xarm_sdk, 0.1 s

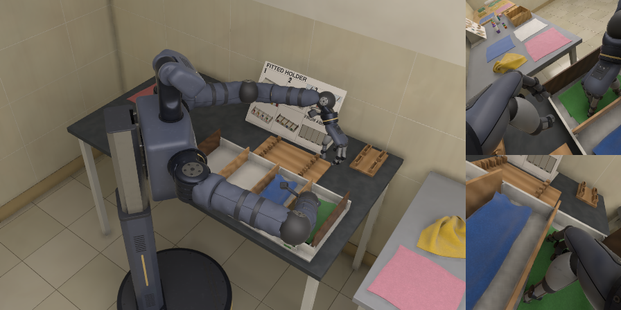R 499 -118 14, -16 22 -96, 76 65 2, 73, tips 16 -13 123, 15 106 124, 6 44 74, -10 40 66, -21 39 60. L 631 -45 184, -24 -13 -96, -46 89 0, 32, tips 15 -23 124, 23 -70 125, 7 -70 125, -10 -40 66, -21 -39 59. Base. Camera -102 -1191 1336, 22 72 -66, 96 -27 2
right.set_servo_cartesian([498.5, -118.0, 13.6, 178.7, -16.0, 130.6])
right.set_gripper_position(645)
right.move_thumb(16.0, -13.1, 122.7)
right.move_index(15.4, 105.6, 123.7)
right.move_middle(5.8, 43.9, 74.1)
right.move_ring(-9.9, 40.1, 65.9)
right.move_little(-21.4, 39.2, 59.6)
left.set_servo_cartesian([631.4, -45.0, 183.6, -179.9, -16.0, -152.3])
left.set_gripper_position(280)
left.move_thumb(14.8, -23.3, 124.0)
left.move_index(23.2, -69.6, 124.9)
left.move_middle(6.7, -70.3, 124.9)
left.move_ring(-10.3, -40.3, 66.1)
left.move_little(-21.3, -39.4, 59.3)
base.move(0.0, 0.0, 0.0)

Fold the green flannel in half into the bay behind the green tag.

right.set_servo_cartesian([500.3, -121.3, 10.4, 178.3, -16.0, 130.6])
right.set_gripper_position(635)
right.move_thumb(14.8, -12.3, 123.4)
right.move_index(14.9, 105.3, 123.5)
right.move_middle(5.8, 43.9, 74.0)
right.move_ring(-9.9, 40.1, 66.0)
right.move_little(-21.0, 39.1, 58.8)
left.set_servo_cartesian([631.7, -45.3, 183.4, -179.9, -16.0, -152.3])
left.move_thumb(14.8, -23.5, 124.0)
left.move_index(23.3, -69.7, 124.9)
left.move_middle(6.8, -70.4, 124.8)
left.move_ring(-10.3, -40.2, 65.5)
left.move_little(-21.1, -39.4, 59.3)
